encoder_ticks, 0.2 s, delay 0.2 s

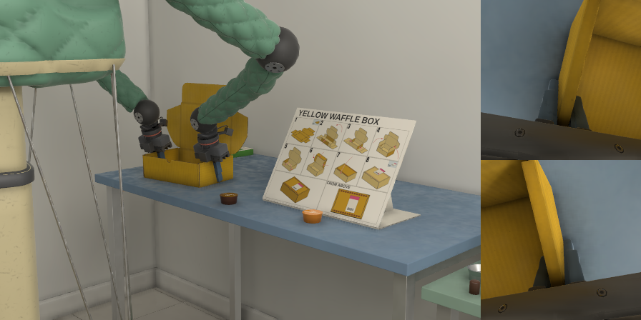R joints 64 -5 -116 78 48 -60 -100, 603 314 19, 27 12 -96, 41 -91 0, 9. L joints 35 77 -87 111 29 -47 -91, 497 541 26, 28 13 -95, 41 -91 0, 9. Torso joints 931. Base. Camera -365 -1690 509, 46 87 -19, 88 -47 -1
2777,1990,733,2939,2593,1369,907,9,2449,2919,1054,3310,2377,1519,1013,9,931,0,0,2048

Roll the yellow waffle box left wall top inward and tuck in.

2775,1990,729,2939,2573,1376,917,0,2446,2912,1053,3302,2375,1518,1018,8,931,0,0,2048
